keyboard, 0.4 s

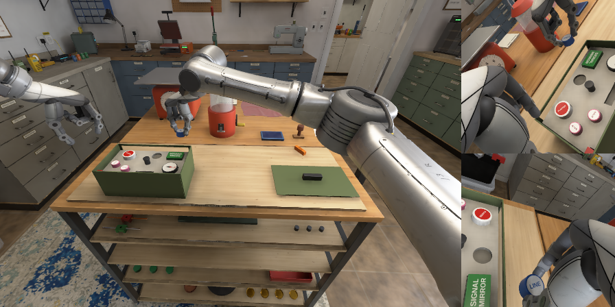R -161 308 549, -4 100 -5, -84 0 54, 13, tips 15 30 134, 17 70 135, 7 48 68, -11 46 61. L -381 259 435, 0 100 0, -52 0 -85, 32, tips 13 -18 134, 16 -84 135, 7 -47 80, -11 -43 72. Base. Head 3 36. Camera 1304, 0 59 81, 100 0 0

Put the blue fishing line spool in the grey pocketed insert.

R> a63 f17 s41 k2 j1 x13 ring 0 1 -1 L> x1
